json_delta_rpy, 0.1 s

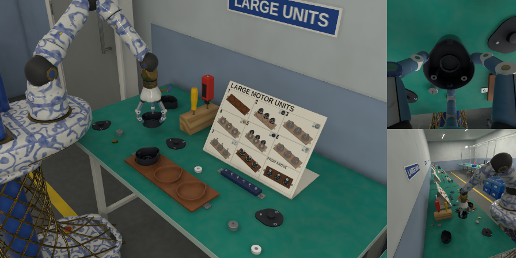R 435 -137 77, 1 1 -100, -67 -74 -1, 78, tips 0 -51 146, 39 21 146, -40 22 146. Base. Camera -415 -1290 871, 59 62 -51, 73 -69 1

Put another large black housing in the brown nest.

{"arm": {"position": {"x": -11.6, "y": -22.3, "z": 8.6}, "rotation": {"roll": -0.2, "pitch": 0.0, "yaw": 0.9}, "grip": 0.44}}
